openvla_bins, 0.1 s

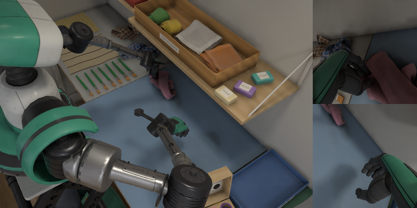R 58 128 1175, 0 66 75, 60 -60 53, 40, tips 15 19 124, 21 74 125, 4 74 125, -12 75 121, -27 77 109. L -9 -151 1576, -1 65 76, -21 74 -64, 14, tips 15 -34 123, 21 -62 124, 4 -64 125, -12 -63 121, -28 -65 109. Base. Camera 1092, 1 -67 -75

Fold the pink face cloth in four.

128 128 128 128 128 128 106 128 128 128 128 128 128 128 128 128 128 128 128 128 128 128 128 128 128 128 128 128 11 128 122 126 128 132 127 128 130 127 128 128 128 128 128 128 128 128 128
